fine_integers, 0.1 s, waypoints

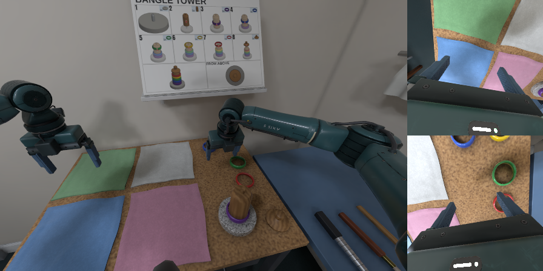R 527 -176 914, 23 0 -97, 1 -100 0, 95. L 502 284 981, 0 0 -100, 0 -100 0, 110. Base. Head -12 35. Camera 115 -18 1308, 80 -17 -57, -21 -98 0
52707,-17570,91428,-31197,-141,-3596,9481,50163,28407,98118,-31411,-5,-7,11000,0,0,0,-2081,6092

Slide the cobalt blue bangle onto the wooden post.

60032,-17453,86719,-31163,-143,-3815,9481,50166,28440,98064,-31419,-6,2,11000,54,-19,2,-2078,6111
